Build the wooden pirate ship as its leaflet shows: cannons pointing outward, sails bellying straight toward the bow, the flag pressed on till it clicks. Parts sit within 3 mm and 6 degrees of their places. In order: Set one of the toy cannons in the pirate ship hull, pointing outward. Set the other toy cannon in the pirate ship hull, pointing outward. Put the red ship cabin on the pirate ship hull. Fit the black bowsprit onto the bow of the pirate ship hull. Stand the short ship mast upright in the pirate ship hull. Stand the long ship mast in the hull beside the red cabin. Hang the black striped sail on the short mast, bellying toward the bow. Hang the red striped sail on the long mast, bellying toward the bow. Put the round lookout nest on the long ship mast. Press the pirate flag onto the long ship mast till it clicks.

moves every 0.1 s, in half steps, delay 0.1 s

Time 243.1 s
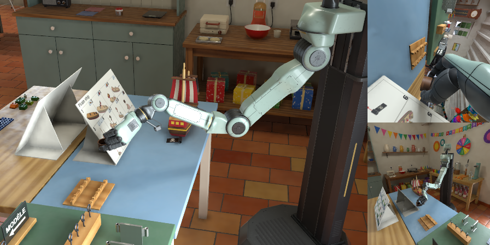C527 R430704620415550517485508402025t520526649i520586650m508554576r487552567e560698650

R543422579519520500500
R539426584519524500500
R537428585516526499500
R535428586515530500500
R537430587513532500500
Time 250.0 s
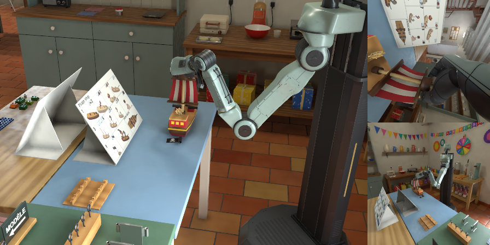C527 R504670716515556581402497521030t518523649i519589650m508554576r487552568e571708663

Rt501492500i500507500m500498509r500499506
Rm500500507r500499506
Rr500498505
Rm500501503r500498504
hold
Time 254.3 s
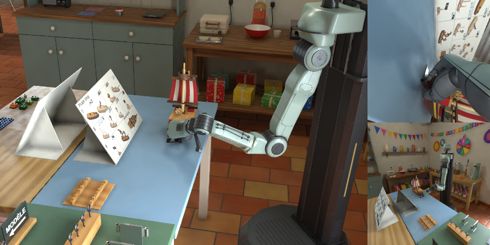C527 R503731678515564575402500519017t520531649i520582650m508553590r487548579e602723652

R528500496
R530500495
R532500494
R532500494
R530500495
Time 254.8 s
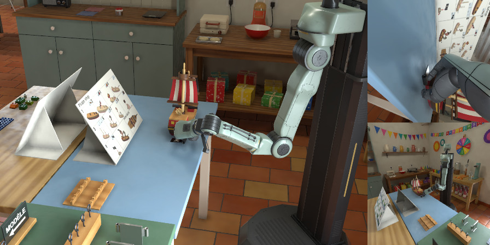C527 R510731676514565575402500519017t520531649i520582650m508553590r487548579e608724653

R530500495
R530500495
R525500494
R522500495
R514500498
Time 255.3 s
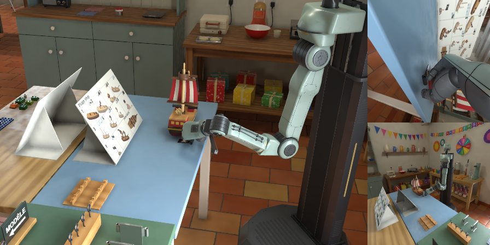C527 R518731675514565575402500519017t520531649i520582650m508553590r487548579e615726655

R508500500
R504500499
hold
hold
R500492500t500499500
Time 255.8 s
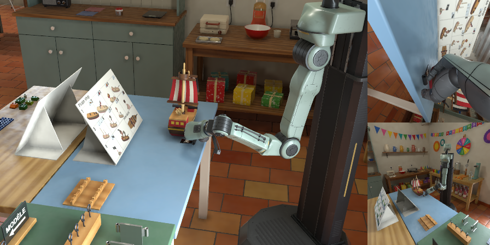C527 R521731674515565575402500519017t520531649i520582650m508553590r487548579e616726655

R498482501t500495500i500504499
R497468497t500492500i500507499
R498456492499502503500t500490500i499510500
R502458487491510513500t500492500i499508500
R508470485482518524500
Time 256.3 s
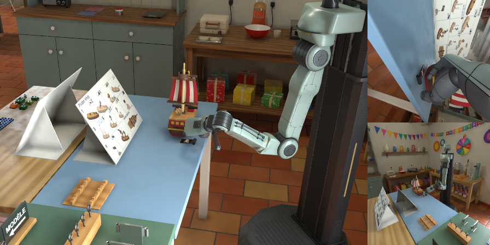C527 R520724674514565575402499519028t519523649i520589650m508553590r487548579e613725654

R513484488478524532500
R514496490477528534500
R514504491476530537500
R513506494474530539500
R513504496474530539500
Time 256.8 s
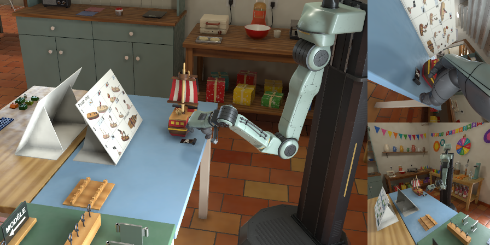C527 R523721669507582557413478543035t519519649i519594650m508553590r487548579e614726654

R514502498474530537500
R512502498474532537500
R510500499474532539500
R511498501476530539500
R513498502476530539500
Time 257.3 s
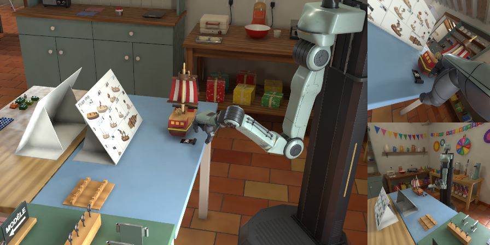C527 R526722668487593535442465573035t519519649i519594650m508553590r487548579e621726656

R514498504474532539500
R513496507474532539500
R511496509476532539500
R511496509477532541500
R512498511475532541500
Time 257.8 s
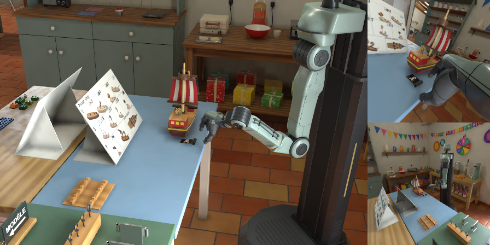C527 R528721669460589520480470593035t519519649i519594650m508553590r487548579e627727659

R510500514475530541500
R509502514478528536500
R507506515480526531500
R502512514485522526500
R497516511488516521500
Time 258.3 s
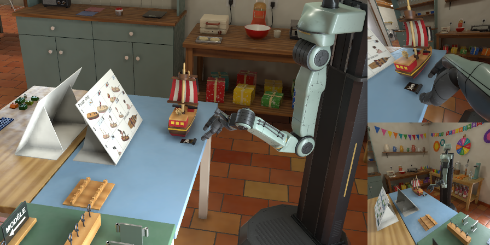C527 R529721672435574516515491598035t519519649i519594650m508553590r487548579e634727662

R494518508491510513500
R494518506497506505500
R495512504
R498504501500500500500
hold
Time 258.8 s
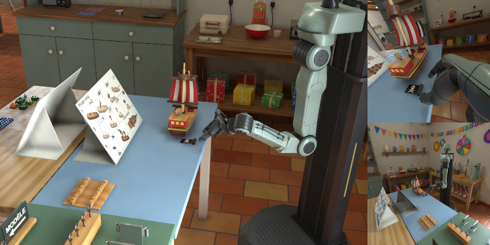C527 R528725674428567518524500597035t519519649i519594650m508553590r487548579e636727662

hold
hold
R492508500
R484516503503500501500
R480518504
R480518502503500501500
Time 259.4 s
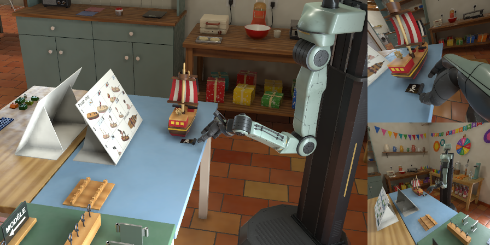C527 R526727674428567519524499597035t519519649i519594650m508553590r487548579e636727662

R480518504
R482516503
R487514504
R489512504
R490510501
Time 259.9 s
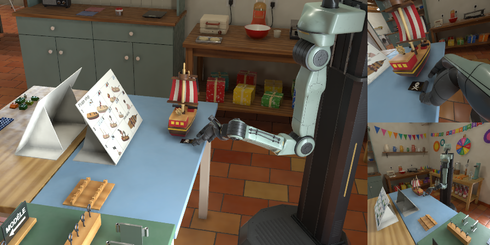C527 R521732676428567519524498597035t519519649i519594650m508553590r487548579e634727661

R492506500
R494504502
hold
hold
R498502501t499503500i500498500
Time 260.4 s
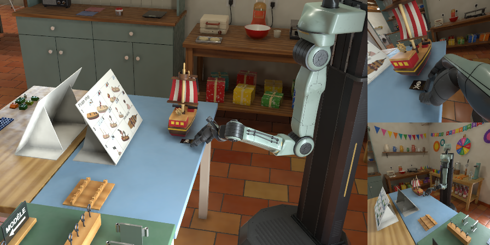C527 R519733676428566519524499597035t521519649i519594650m508553590r487548579e633727661

Rt499506500i500495500
hold
Ri500495500
Rt498504500i500495500
Rt498504500
Rt498505500i500496500
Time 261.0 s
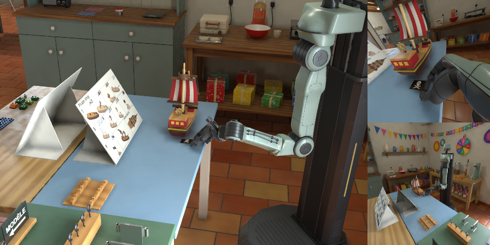C527 R519733676428566519524499597027t521523649i519587650m508552590r487548579e633727661

Rt498505499i500496500
Rt498505499i500496500
Rt498501500i500499500
Rt499507499i501493499m500500498r500500499
Rt499514497i502486497m500499496r500500496
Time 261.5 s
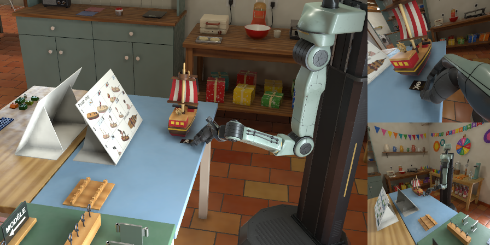C527 R519733676428566519524498597022t521527649i520584650m508552590r487548579e633727661

Rt500518496i503482496
Ri502484496m500500496r500500496
Rt500518496i503483496m500500496r500500497
Rm500500496r500500497
Rt500516497i502485497m500500496r500501497
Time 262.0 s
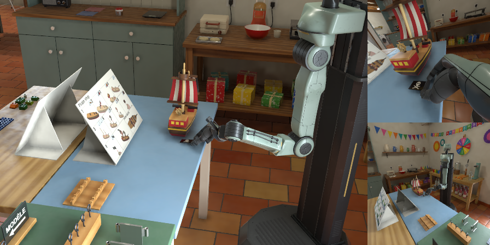C527 R519733676428566519524498597019t521529649i520582650m508552584r487548574e633727661

Rt500518496i502483496m500500496r500501497
R500494500i502483495m500500496r500501497
R500484500t499512498i501488497r500501497
R498466501t500507499i501492498m500501498
R494452495499498498500m500501498r500501498
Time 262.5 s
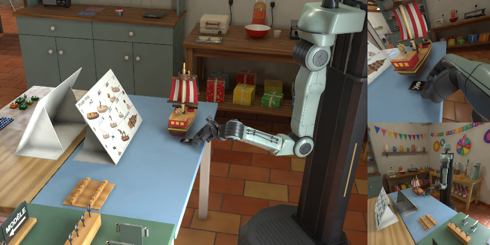C527 R519732676428567519524498597019t520529649i520582650m508552578r487550569e632727661

R479454471498490492500t501509498m500502498r500502499
R461468443493478485500
R448486420490468480500
R443500404489462478500t501510498i501490498
R445506396491458478500t501512498i501488498
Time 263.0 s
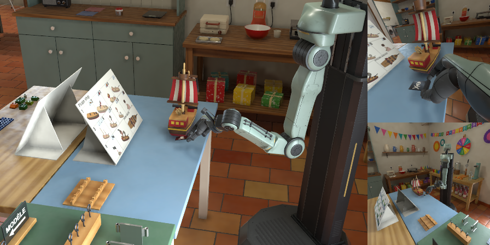C527 R512723664433574506509501600021t521529649i520583650m508554575r487552567e620726656

R450504392491456478500t501514497i501486497
R456498390490454480500t501515497i502485496
R461494388490452482500t502517496i503483495
R467490385492450481500t502518496i503482495
R472488383492448481500
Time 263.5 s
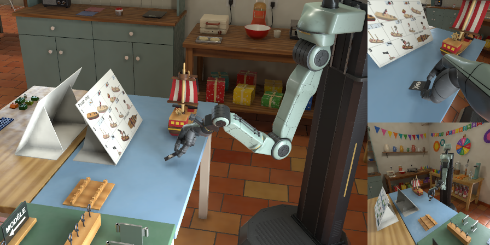C527 R500723633453585476470511595020t521529649i520582650m508554575r487552567e603723648

R479488385495446483500
R485488390497444484500
R489490397497444484500
R493492404497444484500
R499494415499442484500
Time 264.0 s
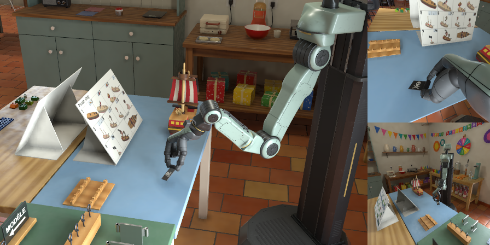C527 R496720601486590458430522568020t521529649i520582650m508554575r487552567e589716639

R502496424500442485500
R503500434498444486500
R505502442498444486500
R506502450498442488500
R505504456496442489500
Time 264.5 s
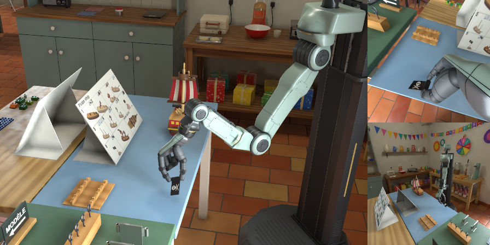C527 R498720580523589461409533523020t521529649i520582650m508554575r487552567e578708633

R506506467495444489500
R507506475493444492500
R507508483491442492500
R505510490487444491500
R503512497485444492500
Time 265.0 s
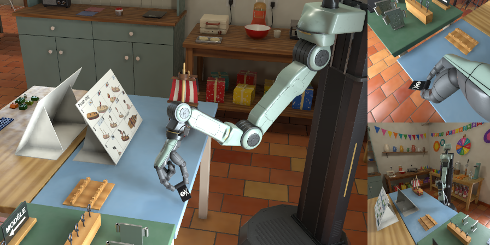C527 R501721572548585478414542471020t521529649i520582650m508554575r487552567e568700631

R503512501481446493500
R502508506477448494500
R500506508474450498500
R499506511470452499500
R497504511466454500500
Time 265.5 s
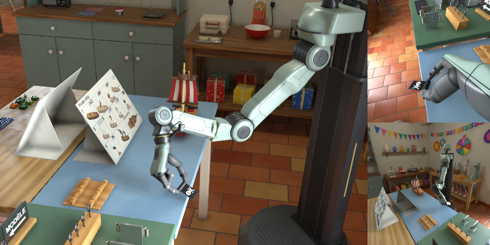C527 R503723573561579492444536425020t521529649i520582650m508554575r487552567e559692633

R495504510465460502500
R495504510468468504500
R497508509471476503500
R496512508476482503500
R497516505484490503500
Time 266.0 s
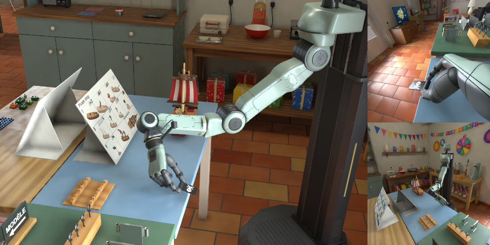C527 R502724575562578491475508404020t521529649i520582650m508554575r487552567e552685636

R499516503492494500500
R501512502t502515497i502486497
Rt502513497i501487497
R500500500t502512498i501489498
Rt501508499i501493499
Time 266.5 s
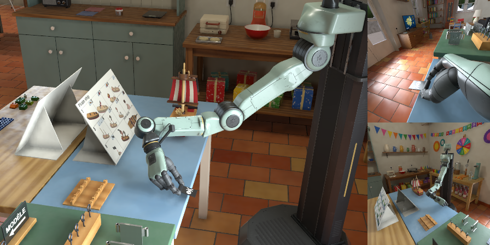C527 R501727576562577488481500402020t522529649i520582650m508554575r487552567e550683637

Ri501492498
Rt500507498
hold
hold
R500506500495498504500
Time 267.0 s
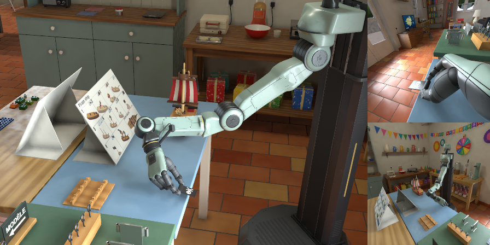C527 R501727576562577488481500402021t523528649i520582650m508554575r487552567e550683637

R500514500491494505500
R500518500490494503500
R500516500492496502500t499509499
R500516500496498501500t499511498i501490498
R500514500t499509499i501491499
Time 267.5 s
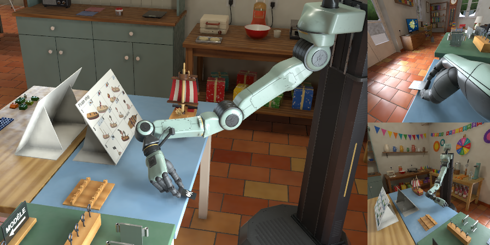C527 R501730576561578485485494401021t522528649i520582650m508554575r487552567e549683638

R499510498t500508499i501492499
R499508498
R500504500t500509499i501491498
Rt499511498i501489497
Rt500513497i502487497
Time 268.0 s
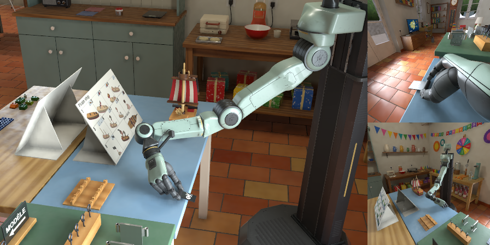C527 R501733576561578485485493401021t523528649i520583650m508554575r487552567e549681637

Rt499515497i502486497
R500500500t499516496i502484496
hold
hold
hold
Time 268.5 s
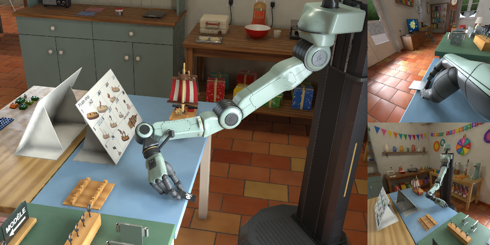C527 R501733576561578485485493401020t522529649i520582650m508554575r487552567e549681637

Rt500513497i502486496
Rt500505499i501494499
Rt500499500i500501500
hold
Rt500499500
Rt500499500i500501500
Rt500498500i500502500
Rt499494500i500506500m500499503r500499502
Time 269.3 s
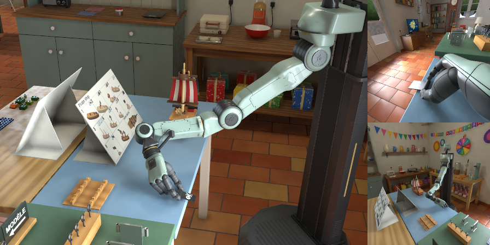C527 R501733576561578485485493401023t523527649i520585650m508554575r487552567e549682637

Rt498489500i500508500m500498508r500498506
Rt497488500m500498509r500499506
Rt496490500m500499508r500499507
Rt496493500m500500506r500499506
Rt496495500m500501504r500498505
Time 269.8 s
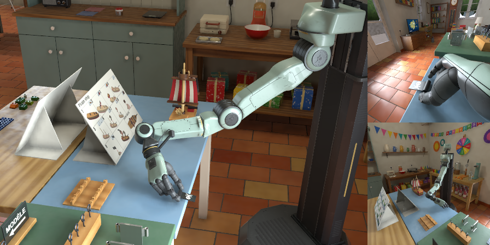C527 R501732576561578485485493401036t522517649i520593650m508552585r487550574e549681637

Rt495496500
Rm500500501
Rt495498500
hold
Rt495499500
R494496502t495500499
R487488504
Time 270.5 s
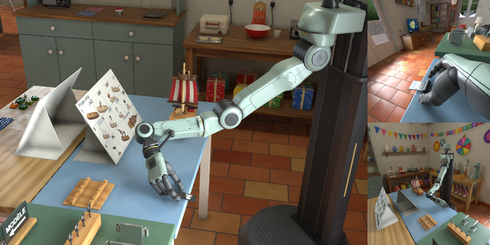C527 R501732576561578485485494401038t520516649i520593650m508552589r487548579e549681637

R481480506t497501500
R481476506t502503501
R482474503t504503501
R482476503t503502500
R480476504
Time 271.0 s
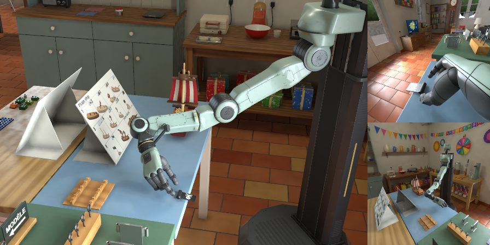C527 R496726577561578485485493401036t519518649i520593650m508552589r487548579e544675637

R481476506
R489484504
R496494501
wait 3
Rt500498500i500504500m500500503
Rt500490501i503513501m499502520
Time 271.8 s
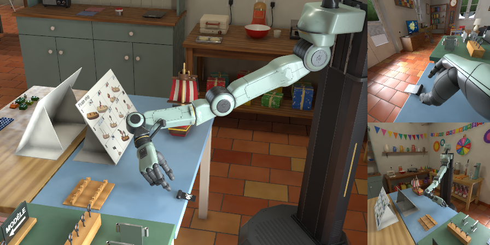C527 R493722578561578485485493401035t519518649i520593650m508552589r487548579e540667637

Rt500478501i506522501m498525547
Rt501475500i507525499m499552552
Rt501480497i507517498m501562536
Ri506509498m502542514
Rm501526502
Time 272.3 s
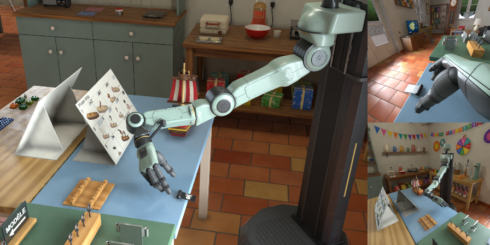C527 R493722578561578485485493401101t520492649i527623650m507600648r487548579e540667637

hold
hold
hold
hold
hold
R496498501507500502500t500509502i500497501m500497500
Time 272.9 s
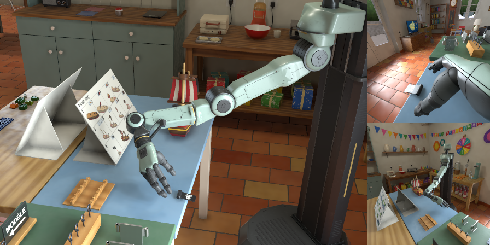C527 R493722578561578485485493401115t520487647i531626649m508626650r487548579e540667637

R493498504516502504500t500513502i500493501m500493500
R488496510526504509500t500515501i500490500m500490499
R486496515533508513500t499512500i500490500m500490500
R482496516536514516500t499510500i500491500m500490500
R477494520539520517500t500510500i500491500m500490500
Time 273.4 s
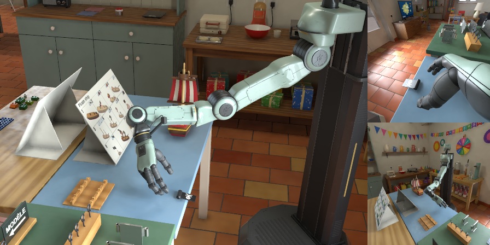C527 R489722581554584500479513403089t519505649i531613650m508614650r487548579e543670636

R474492523540524521500t500511500i500490500m500489500
R472490523539528526500t500511500i500490500m500489500
R471488528536534529500t500510500i500489500m500489500
R470484530535536531500t500508500i500489500m500489500
R471478534531538532500t500508500i500489500m500489500
